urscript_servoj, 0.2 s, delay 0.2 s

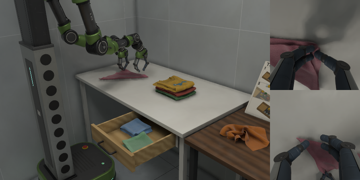R joints -15 8 84 -16 -58 -148, 556 -108 865, -5 6 -100, -98 20 6, 26, tips 0 -22 145, 12 21 147, -12 21 146. L joints -11 10 73 -8 -47 -161, 569 127 816, -6 -7 -100, 100 6 -6, 0, tips 0 7 142, 12 -9 145, -12 -9 145. Torso joints 744. Base. Camera -599 -1566 1479, 55 74 -38, 79 -61 -5
servoj([-0.2664, 0.1322, 1.4701, -0.2832, -1.0170, -2.5757]) # right
rq_move(202) # right
set_thumb([0.000, -0.022, 0.145]) # right
set_index([0.012, 0.021, 0.147]) # right
set_middle([-0.012, 0.021, 0.146]) # right
servoj([-0.1900, 0.1742, 1.2723, -0.1343, -0.8161, -2.8022]) # left
rq_move(255) # left
set_thumb([0.000, 0.007, 0.142]) # left
set_index([0.012, -0.009, 0.145]) # left
set_middle([-0.012, -0.009, 0.145]) # left
set_torso([0.744])
set_base([0.000, 0.000, 0.0000])

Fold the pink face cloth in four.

servoj([-0.2731, 0.1321, 1.4663, -0.2835, -1.0139, -2.5748]) # right
rq_move(203) # right
set_thumb([0.000, -0.022, 0.146]) # right
set_index([0.012, 0.020, 0.147]) # right
set_middle([-0.012, 0.021, 0.147]) # right
servoj([-0.1653, 0.1735, 1.2743, -0.1349, -0.8183, -2.8006]) # left
set_thumb([0.000, -0.008, 0.134]) # left
set_index([0.012, 0.004, 0.138]) # left
set_middle([-0.012, 0.005, 0.138]) # left
set_base([0.000, 0.000, 0.0002])
